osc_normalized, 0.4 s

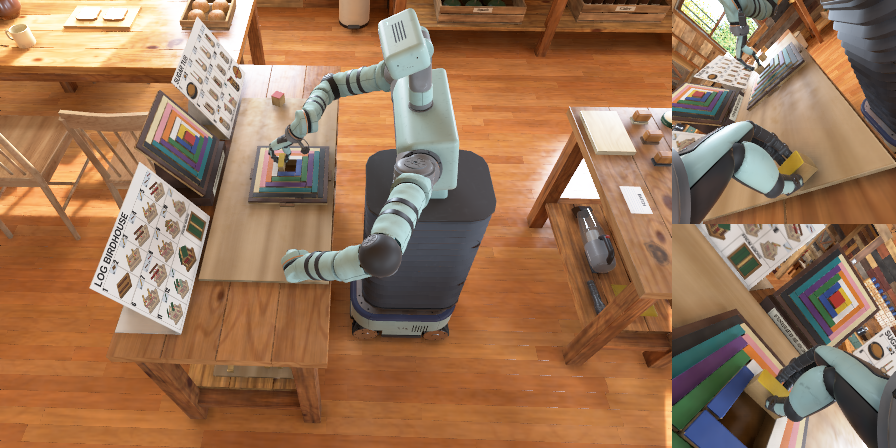R 485 -89 886, 1 -7 -100, 100 -2 2, 14, tips 13 24 104, 18 51 106, 3 52 105. L 402 332 848, 0 0 -100, -37 93 0, 20, tips 13 -22 105, 18 -55 106, 3 -56 105. Base. Camera 256 1052 2048, 2 -60 -80, -100 -3 -1

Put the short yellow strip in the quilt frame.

[0.005, -0.026, -0.068, 0.098, -0.044, 0.000, 0.99, 0.000, 0.000, 0.000, 0.000, 0.000, 0.000, 0.000, 0.000, 0.000, 0.002, -0.006, 0.003, -0.002, 0.003, -0.001, 0.95, 0.003, -0.002, -0.001, -0.002, 0.013, -0.006, 0.000, 0.023, -0.002, 0.000, 0.000, 0.000]
